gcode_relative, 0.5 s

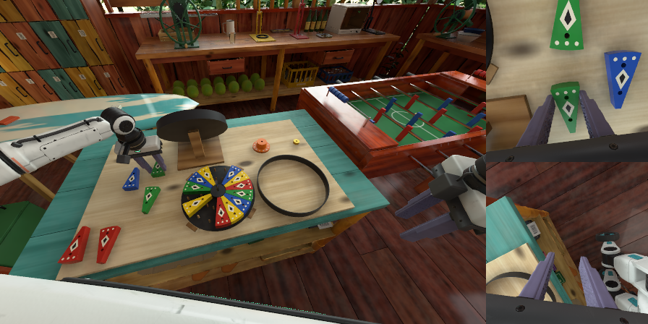R 329 -349 183, 0 0 -100, -96 27 0, 45. L 519 408 43, 15 6 -99, -36 93 0, 44. Base. Head 7 49. Camera 148 9 559, 65 8 -75, 12 -99 0

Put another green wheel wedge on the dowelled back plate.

T2 G91 G1 X-9.0 Y-13.3 Z41.9 A0.0 B0.0 C-1.0 S33.9
